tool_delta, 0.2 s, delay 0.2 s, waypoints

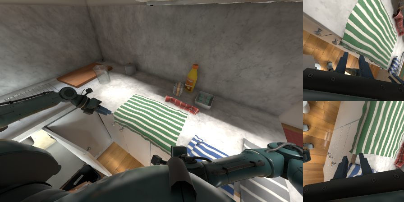R 96 473 160, 0 87 50, -1 -50 87, 30. L -263 452 398, 59 79 17, 80 -55 -26, 30. Base. Head 12 42. Camera 1431, 0 67 74, 100 0 0

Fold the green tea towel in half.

R490551472514505489500 L503551498519489518499 B500500500 E501500
